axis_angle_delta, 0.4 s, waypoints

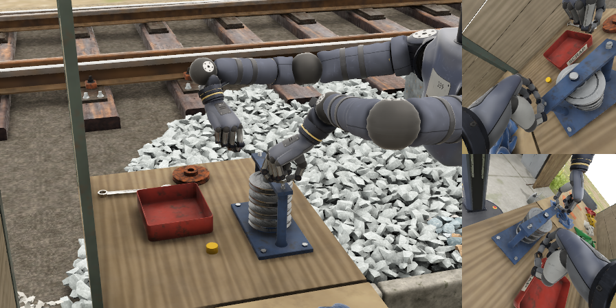R 607 -133 170, 0 1 -100, -49 87 1, 5, tips 18 32 107, 19 60 108, 6 45 63, -10 43 56, -22 42 51. L 498 85 181, 0 0 -100, -100 -1 0, 5, tips 19 -32 107, 19 -60 108, 6 -45 63, -10 -43 56, -22 -42 51. Base. Camera 715 1505 929, -6 -90 -42, -100 7 -1

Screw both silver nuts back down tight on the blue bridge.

right position: -4.6 2.0 1.0; rotation: -0.01 -0.01 1.00 41.0; gripper: 0.0; thumb: 0.0 0.7 -0.3; index: 0.1 -0.9 -0.5; middle: 0.0 0.0 0.0; ring: 0.0 -0.1 0.0; little: 0.0 0.0 0.0
left position: -0.1 0.0 0.0; gripper: 0.0; thumb: 0.0 -0.6 -0.3; index: 0.1 0.9 -0.5; middle: 0.0 0.0 0.0; ring: 0.0 0.0 0.0; little: 0.0 0.0 0.0
